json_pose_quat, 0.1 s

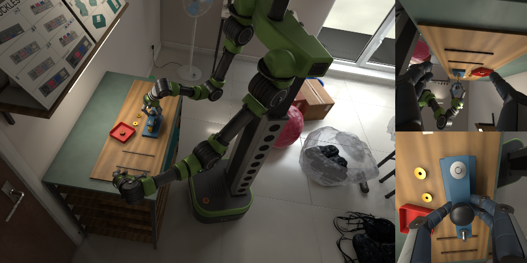R 526 -100 993, -4 -2 -100, -96 28 3, 26, tips 0 -21 145, 12 22 146, -12 22 146. L 645 282 1004, -22 -68 -70, 95 -30 0, 107, tips 0 63 145, 12 -61 146, -12 -61 147. Base. Camera 558 919 2082, -19 -62 -76, -98 17 11
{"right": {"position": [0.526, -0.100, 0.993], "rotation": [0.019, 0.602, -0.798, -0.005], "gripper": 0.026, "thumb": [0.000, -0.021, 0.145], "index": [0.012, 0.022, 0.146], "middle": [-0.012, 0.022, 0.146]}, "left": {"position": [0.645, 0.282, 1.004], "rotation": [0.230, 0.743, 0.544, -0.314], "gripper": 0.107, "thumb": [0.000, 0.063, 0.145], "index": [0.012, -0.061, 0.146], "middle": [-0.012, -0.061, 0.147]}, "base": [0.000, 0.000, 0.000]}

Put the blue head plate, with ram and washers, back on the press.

{"right": {"position": [0.526, -0.101, 0.993], "gripper": 0.012, "thumb": [0.000, -0.015, 0.144], "index": [0.012, 0.017, 0.145], "middle": [-0.012, 0.017, 0.145]}, "left": {"position": [0.640, 0.267, 1.004], "rotation": [0.230, 0.743, 0.544, -0.313], "gripper": 0.115, "thumb": [0.000, 0.067, 0.145], "index": [0.012, -0.066, 0.146], "middle": [-0.012, -0.066, 0.147]}}
